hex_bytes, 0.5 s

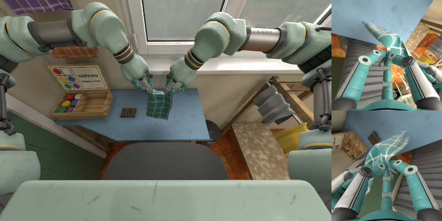R 9 327 336, -48 87 10, 35 29 -89, 0, tips 0 -5 148, 10 7 148, -6 3 148. L -69 328 343, 35 93 4, 51 -23 83, 0, tips 0 6 148, 8 -6 149, -7 -2 148. Base. Head 0 54. Camera 619, 0 82 58, 100 0 0

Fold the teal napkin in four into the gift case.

7917C076D81582A80ADBE8008008008008008008008008007F381D74080C845832DA2800800800800800800800800800800800800800800
